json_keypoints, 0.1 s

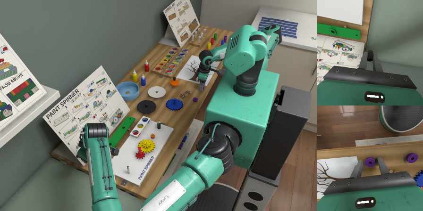R 325 -452 16, 0 1 -100, -9 100 1, 46. L 555 358 156, 39 0 -92, -1 100 0, 17. Base. Camera 5 812 1050, 32 -66 -68, -90 -44 0
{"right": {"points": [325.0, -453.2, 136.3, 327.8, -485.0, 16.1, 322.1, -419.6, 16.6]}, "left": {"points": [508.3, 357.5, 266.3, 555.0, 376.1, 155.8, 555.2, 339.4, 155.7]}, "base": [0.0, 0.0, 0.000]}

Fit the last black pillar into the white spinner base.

{"right": {"points": [324.5, -452.9, 136.6, 325.7, -464.8, 16.5, 323.4, -439.3, 16.7]}, "left": {"points": [508.3, 357.5, 266.1, 555.2, 367.8, 155.6, 555.3, 347.8, 155.6]}, "base": [0.0, 0.1, 0.000]}
